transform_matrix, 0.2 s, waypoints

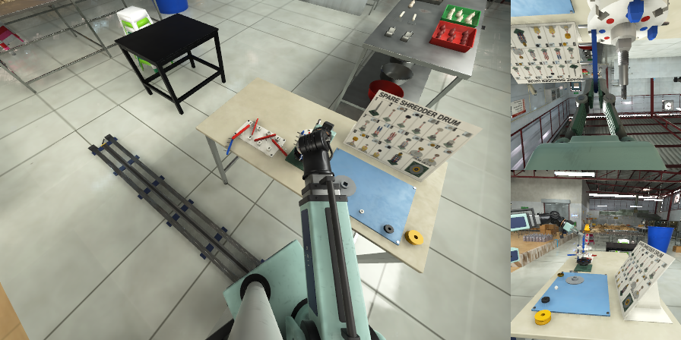R 487 475 265, 80 32 -50, -37 93 1, 7. Base. Camera -10 226 783, 26 42 -87, 85 -53 0
matrix: -0.467 -0.366 0.805 0.487 -0.179 0.931 0.319 0.475 -0.866 0.005 -0.500 0.265; gripper: 0.007
base: 0.000 0.000 0.000

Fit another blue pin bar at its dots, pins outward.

matrix: -0.468 -0.367 0.804 0.487 -0.180 0.930 0.320 0.475 -0.865 0.006 -0.502 0.241; gripper: 0.000
